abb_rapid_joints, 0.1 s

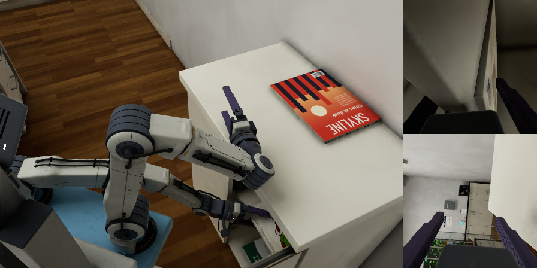R joints 68 5 120 83 99 -36, 604 -351 936, 83 56 0, -1 0 -100, 80. L joints -67 85 55 -18 -36 102, 542 -546 483, 20 -94 -26, 5 -26 97, 80. Torso joints 355. Camera -51 -530 1540, 63 25 -73, 35 -94 -2
T_ROB_R: MoveAbsJ [68.0,5.5,120.1,82.9,99.3,-35.8], vmax, fine, tool0;
T_ROB_R: g_MoveTo 79.8;
T_ROB_L: MoveAbsJ [-67.0,85.0,55.1,-18.0,-36.1,101.7], vmax, fine, tool0;
T_ROB_L: g_MoveTo 79.7;
Set_torso [354.6];

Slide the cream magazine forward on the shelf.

T_ROB_R: MoveAbsJ [67.8,5.7,120.4,82.6,100.1,-36.8], vmax, fine, tool0;
T_ROB_L: g_MoveTo 80.0;
